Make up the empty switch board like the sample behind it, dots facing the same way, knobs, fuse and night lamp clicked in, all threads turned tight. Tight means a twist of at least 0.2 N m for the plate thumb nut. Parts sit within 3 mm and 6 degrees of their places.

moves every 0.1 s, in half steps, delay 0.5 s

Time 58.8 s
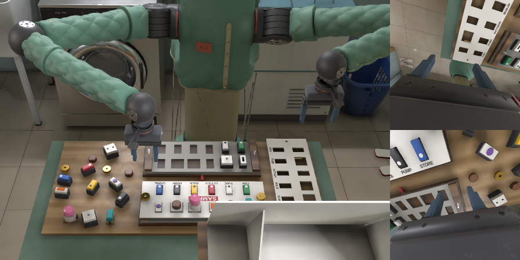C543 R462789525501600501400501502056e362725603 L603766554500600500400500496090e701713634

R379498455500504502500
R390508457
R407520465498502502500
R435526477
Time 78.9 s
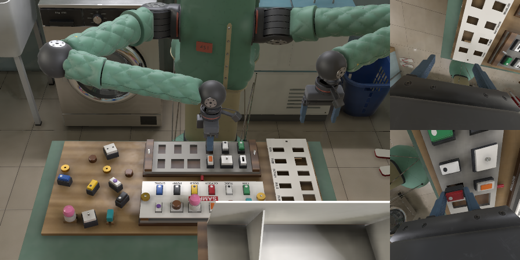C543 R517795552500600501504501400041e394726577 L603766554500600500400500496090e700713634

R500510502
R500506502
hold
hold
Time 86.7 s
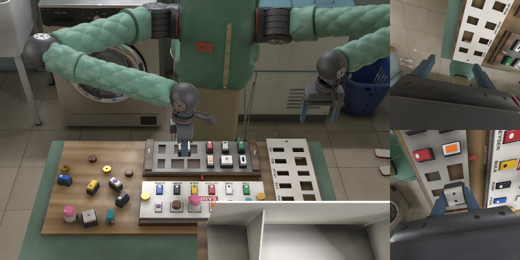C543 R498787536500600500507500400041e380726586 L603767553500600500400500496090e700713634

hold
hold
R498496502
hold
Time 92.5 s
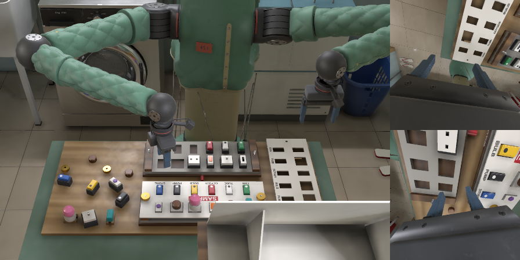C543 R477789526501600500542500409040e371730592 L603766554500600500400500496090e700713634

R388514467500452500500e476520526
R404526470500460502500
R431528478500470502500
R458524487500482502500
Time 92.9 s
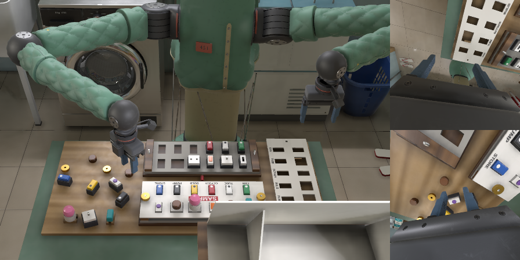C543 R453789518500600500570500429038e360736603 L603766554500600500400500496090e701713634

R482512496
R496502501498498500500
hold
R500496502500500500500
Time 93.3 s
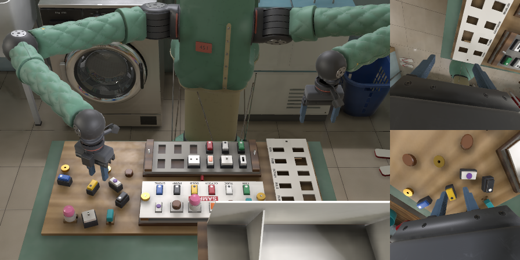C543 R430792510500600500590500457038e353739611 L603766554500600500400500496090e701713634

hold
hold
hold
hold
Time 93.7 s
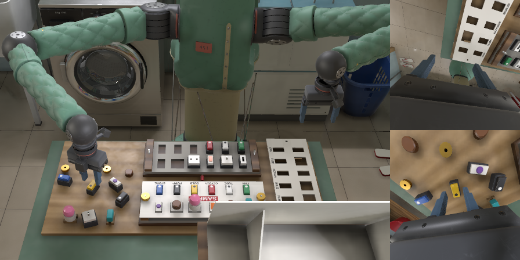C543 R424795508500600500593500464038e351741613 L603766554500600500400500496090e701713634

hold
hold
R502496500
hold
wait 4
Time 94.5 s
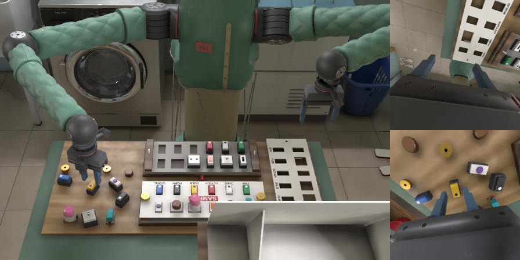C543 R424795508500600500593500464038e352741612 L603766554500600500400500496090e700713634

hold
R498506500
R498518500500502500500
R498528500
R498532502
R498526502
R500516502
R502506502
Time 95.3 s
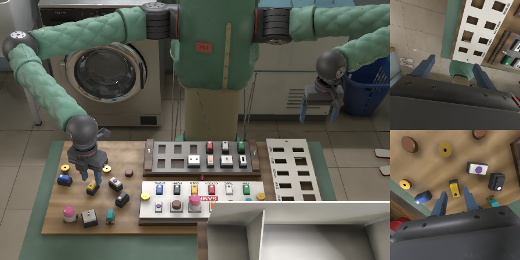C543 R424795508500600500593500464038e352741612 L603766554500600500400500496090e701713634

hold
hold
R500496502500500500476
hold
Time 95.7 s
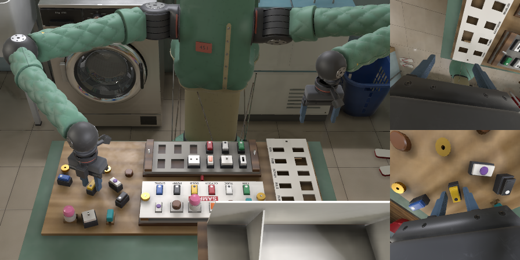C543 R424801508500600500593500463038e352744612 L603766554500600500400500496090e701713634

hold
hold
hold
hold
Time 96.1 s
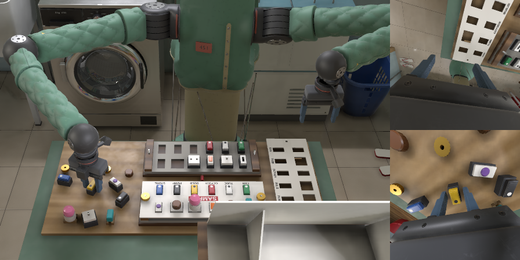C543 R424803508500600500593500463038e352744612 L603766554500600500400500496090e700713634

R500480502
R502460502498502500500
R507432506498508500500e510472492
R516416511500518500500
R534426521502534500500
R553452531502550500500
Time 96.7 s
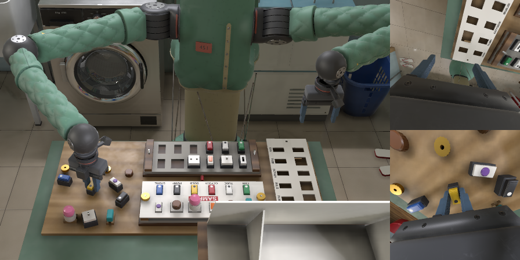C543 R424803508500600500593500463023e352744612 L603766554500600500400500496090e701713634

R568480538500566500500
R577492544500576500500
R582498549500582500500e521484476
R584498550500584498500
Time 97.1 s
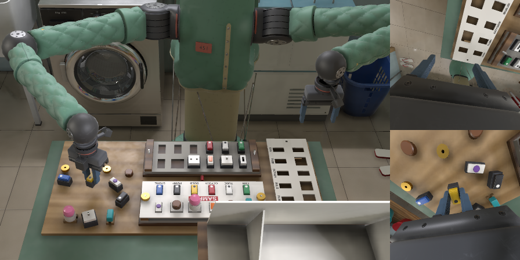C543 R426792508500600499591500458023e352739612 L603766554500600500400500496090e700713634

R584496548500584498500
R582498547500582500500
R582498547500584500500e531480468
R582498547500584498500e533476468
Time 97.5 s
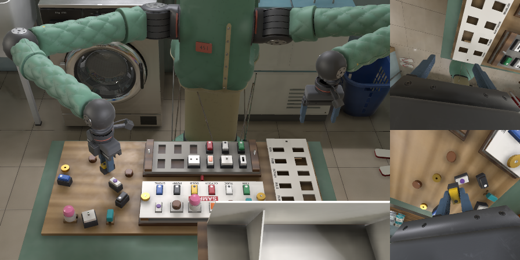C543 R439786516500600500564500423023e354736610 L603766554500600500400500496090e700713634

R580496547500584498500
R582498549500582500500
R584498550500584500500
R582498547500584500500e547474461
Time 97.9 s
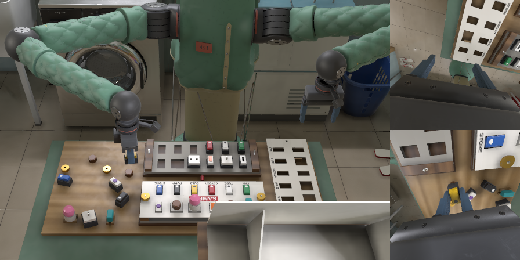C543 R454785524500600500517500401023e358732606 L603766554500600500400500496090e700713634

R582496547500584498500e551470461
R582496547500584498500e555470460
R574502546500580500500e553476462
R565508540500570500500e548482465
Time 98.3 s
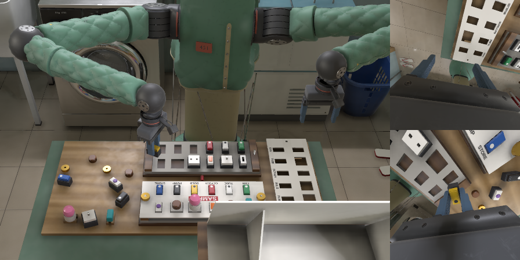C543 R474786535500600500452500412023e365727600 L603766554500600500400500496090e700713634

R552526533500554500500e544496466
R534542521500538498500e532508472
R516542511500520498500e518518479
R505530505
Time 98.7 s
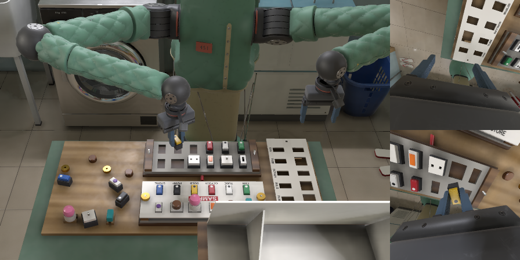C543 R491786544500600500411500455023e375720592 L603766554500600500400500496090e700713634

R499514504500502500500
hold
hold
hold
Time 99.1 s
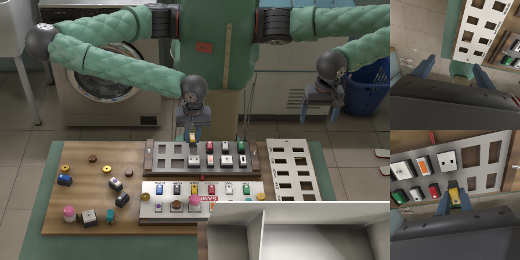C543 R503791551500600500400500493023e383718587 L603767554500600500400500496090e700713634

hold
hold
R496498501
R496498501
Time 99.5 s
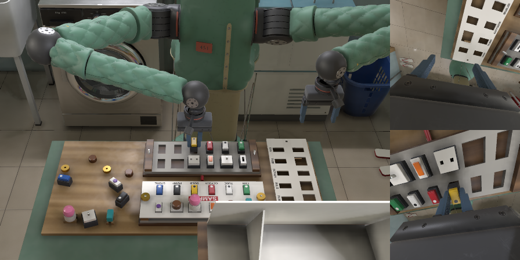C543 R504796551500600500400500497023e384720585 L603766554500600500400500496090e700713634

R496498501
hold
hold
hold
hold
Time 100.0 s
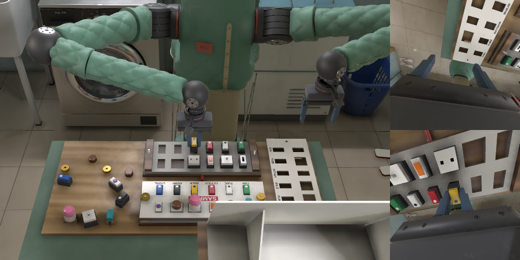C543 R504796551500600500400500497023e384720585 L603766554500600500400500496090e700713634

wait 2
R499500504
R499506504498498500500
R499510504
R498512502500500500500
R498512502
R498510502
R500508502
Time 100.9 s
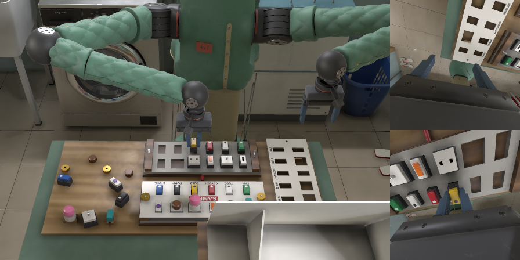C543 R503796551500600500400500497023e383720586 L603766554500600500400500496090e700713634

R500504502
hold
hold
R498498502500500500510
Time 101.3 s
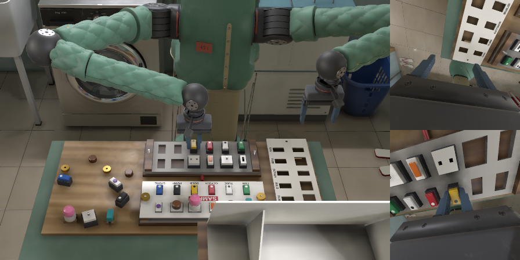C543 R503799551500600500400500497023e383721585 L603766554500600500400500496090e700713634

R498498502500500500509
hold
hold
hold
hold
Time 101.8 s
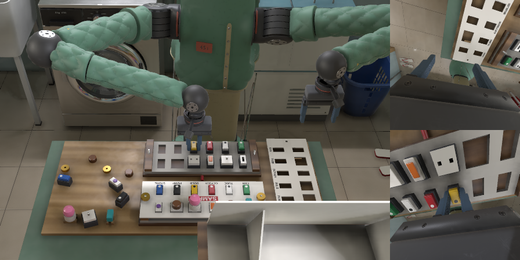C543 R503800551500600500400500497023e384722585 L603766554500600500400500496090e700713634

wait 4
R499480504
R496462501500498500500
R487442491500492500500
R476436479500484500500
R455450460500470500500e476496520
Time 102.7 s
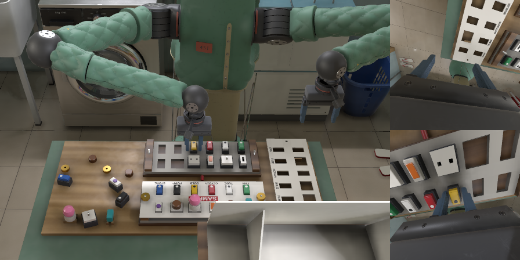C543 R503800551500600500400500497032e384722585 L603766554500600500400500496090e700713634

R436478442500456500500
R419494426500444500500
R407498414500436500524
R404498411498432500500e468532518
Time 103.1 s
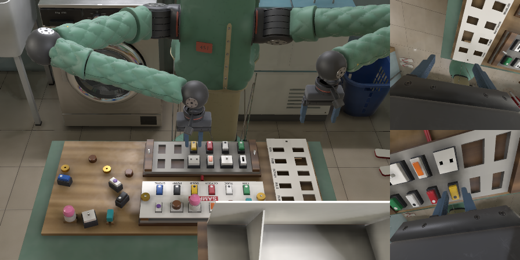C543 R503795551500600500400500495032e383720586 L603766554500600500400500496090e700713634

R405498413498432500500
R407496414498432500500
R405496413500434500500
R404498409500432500500
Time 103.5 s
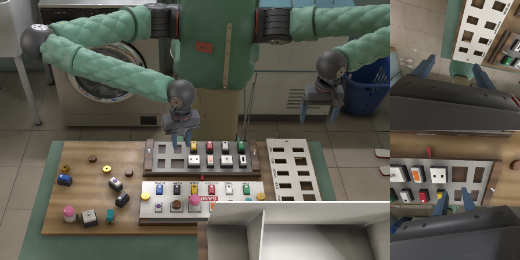C543 R493787541500600500404500471032e376721591 L603766554500600500400500496090e700713634

R406498411498434502500e502522492
R404498411498432502500e506516489
R405496413498432500500e509514487
R406496411498432500500
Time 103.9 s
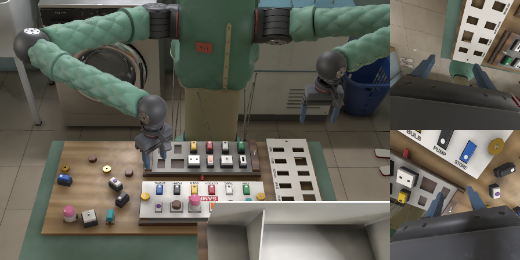C543 R471787520500600500433500426056e369727596 L603766554500600500400500496090e701713634

R409498414498434500500
R421498427498442502500
R436498442498454502500
R461500461498470502500
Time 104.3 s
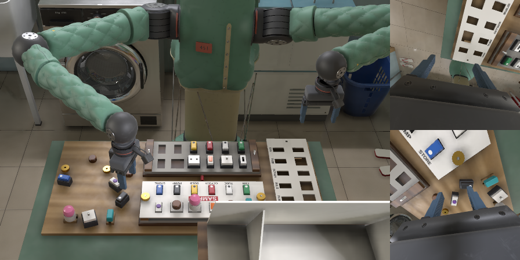C543 R454788503500600500469500405056e367732596 L603767553500600500400500496090e701713634

R480504480500484500500
R491502494500492500500
hold
hold
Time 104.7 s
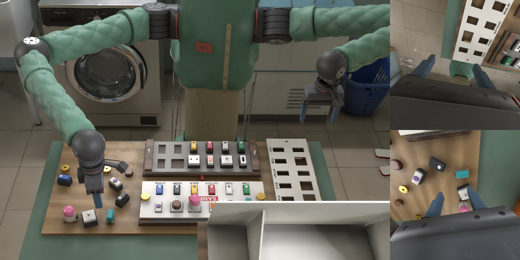C543 R433788484501600500521500402056e369735594 L603766553500600500400500496090e701713634

hold
R500498502
hold
R502498502
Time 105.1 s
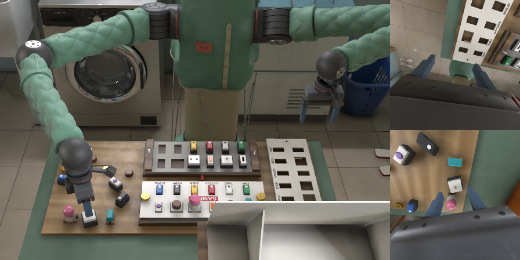C543 R427788478501600500535500406056e370736592 L603766554500600500400500496090e701713634

hold
R502498502
hold
hold
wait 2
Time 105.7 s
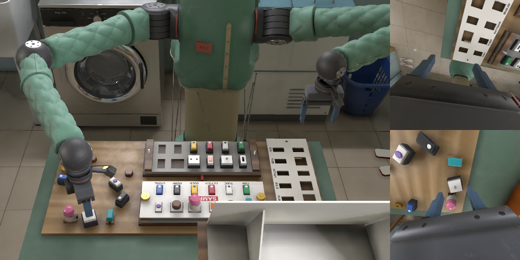C543 R427789478500600500535500406056e370736592 L603766554500600500400500496090e701713634

hold
hold
hold
R497496504
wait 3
R498514502
R496532499
R494552501500500502500
R496558501e509526487
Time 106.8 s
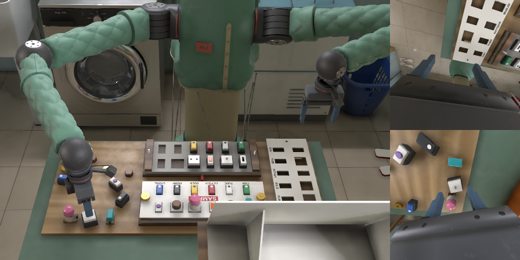C543 R427789478500600500535500406056e370736592 L603766554500600500400500496090e701713634

R498550502e511522486
R500532502e511516488
R500512502
hold
hold
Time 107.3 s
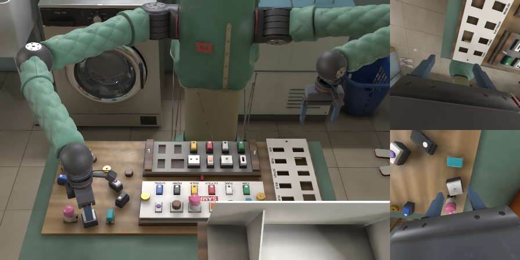C543 R427795478500600500535500406056e370739592 L603766554500600500400500496090e701713634

R500496502500500500476
hold
R500498502
hold
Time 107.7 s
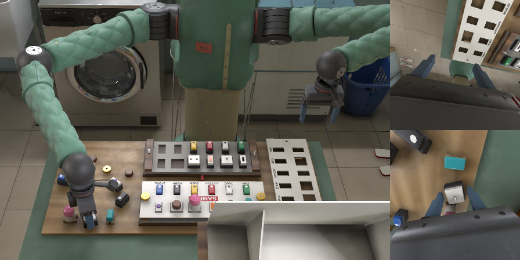C543 R426803478499600500535500406056e370741592 L603766554500600500400500496090e701713634

hold
hold
hold
hold
R499480504
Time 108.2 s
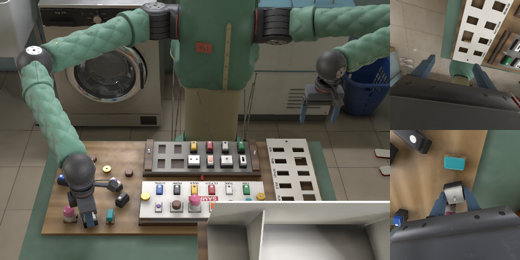C543 R427803477499600500535500406041e370741591 L603766554500600500400500496090e701713634

R501460504
R508430512
R520416522500502500500
R541426539500506500500
R562452557500510498500
R581480576500512498500e499488504
R591492584500514498500e499488504
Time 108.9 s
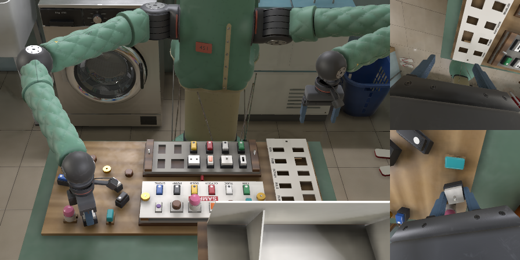C543 R427800478499600500535500406041e370740592 L603767553500600500400500496090e701713634

R596496589500514500500
R598498591500516500500
R600498592502516498500
R600498592502514498500
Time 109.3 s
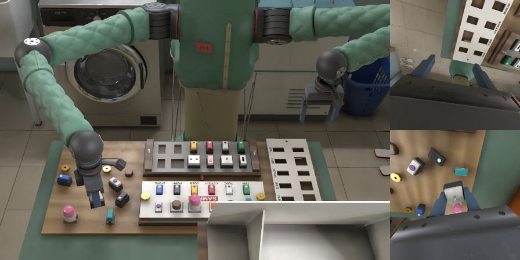C543 R435786485500600500532500405041e369734594 L603766554500600500400500496090e701713634

R598498589500514498500e524488480
R598498589500514498500
R593500586500514498500
R583508576502512498500
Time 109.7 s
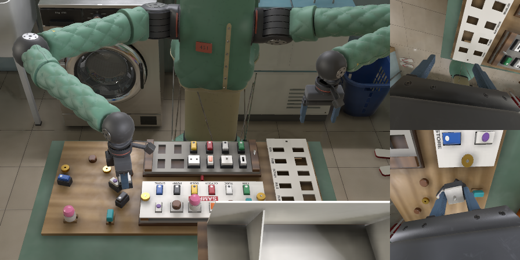C543 R452785500500600499523499403041e368731596 L603766554500600500400500496090e701713634

R565526560500510498500
R545542542500508498500
R522542523e516514483
R508530512e513512486
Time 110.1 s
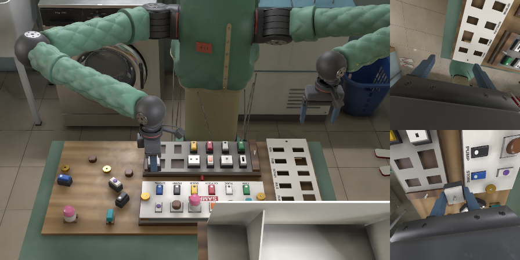C543 R472785518500600499513499401041e371729593 L603767554500600500400500496090e700713634

R501514504500500500500
hold
hold
R498496502
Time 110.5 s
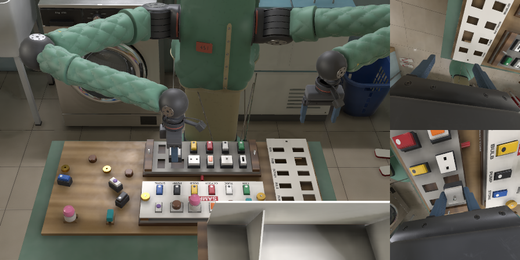C543 R489790533501600499504499400041e375729589 L603767554500600500400500496090e700713634

hold
hold
hold
R496496501
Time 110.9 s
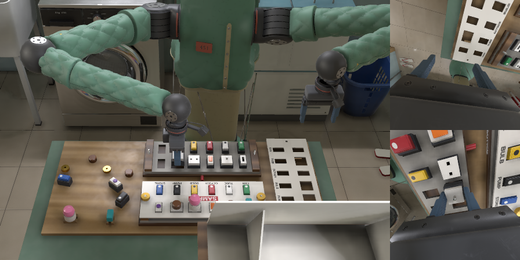C543 R490795534501600500503500400041e376730588 L603766554500600500400500496090e700713634

hold
R498498502
R500498502
hold
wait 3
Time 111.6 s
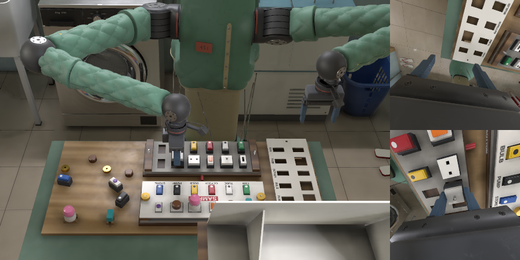C543 R490795534501600500503500400041e376730589 L603766554500600500400500496090e700713634

hold
R498502502
R496508501
R496512501
R498512502
R500512502
R500510502
R497508504
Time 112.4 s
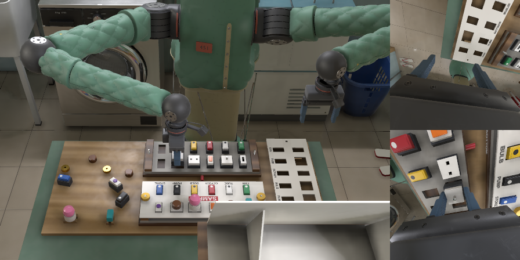C543 R490795534501600500503500400041e376730588 L603766554500600500400500496090e700713634

R497504504
hold
hold
R500498502500500500510
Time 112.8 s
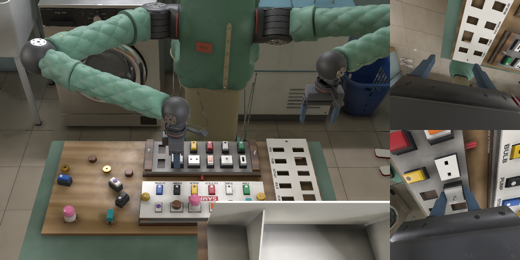C543 R490798534501600500503500400041e376732588 L603766554500600500400500496090e700713634

R500498502500500500509
hold
R498498502
hold
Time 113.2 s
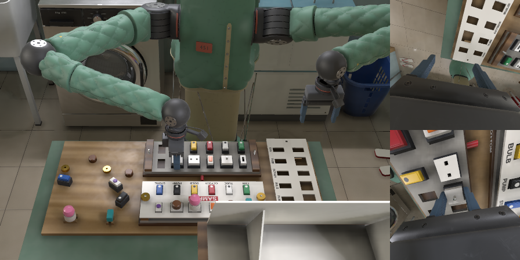C543 R490800534501600500503500400041e376733588 L603766554500600500400500496090e700713634

hold
hold
hold
hold
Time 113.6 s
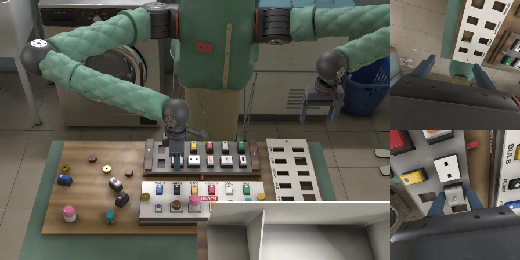C543 R490800534500600500504500400050e376733588 L603767554500600500400500496090e700713634

R498480502
R496462499
R487444491500492500500
R473442480500482500500e496482507
R451458459500468500500e487494512
R431480439500454500488e481514512
R414498423500442500500e482524511
R405500415498436500500
